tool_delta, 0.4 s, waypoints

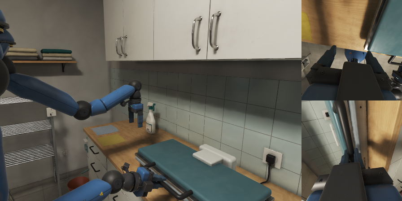R 44 479 677, 77 36 52, -30 93 -20, 18. L -90 356 1057, 0 100 0, 56 0 -83, 94. Camera 597, 0 20 98, 100 0 0

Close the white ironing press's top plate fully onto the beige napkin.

R500508479499500500542 L501501500
